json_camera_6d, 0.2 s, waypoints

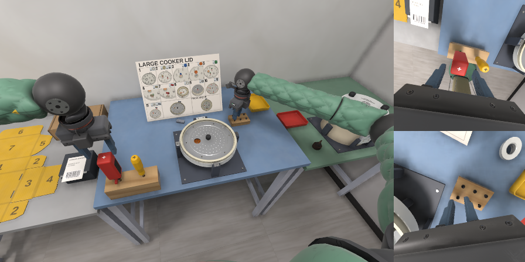R 201 -78 911, -1 67 74, 66 -55 51, 23. L -284 62 531, 0 67 75, 97 -17 15, 62. Base. Head -10 48. Camera 688, 0 -67 -74
{"right": {"position": [0.201, -0.078, 0.911], "rotation": [-0.752, -0.491, 0.439, 0.659, -0.554, 0.509], "gripper": 0.023}, "left": {"position": [-0.284, 0.062, 0.531], "rotation": [-0.223, -0.727, 0.649, 0.975, -0.167, 0.148], "gripper": 0.062}, "base": [0.000, 0.000, 0.000], "head": [-0.169, 0.831]}

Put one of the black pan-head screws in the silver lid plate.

{"right": {"position": [0.199, -0.075, 0.913], "rotation": [-0.753, -0.492, 0.437, 0.658, -0.557, 0.506], "gripper": 0.023}, "left": {"position": [-0.284, 0.062, 0.531], "rotation": [-0.223, -0.728, 0.648, 0.975, -0.167, 0.148], "gripper": 0.062}, "base": [0.000, 0.000, 0.000], "head": [-0.170, 0.830]}
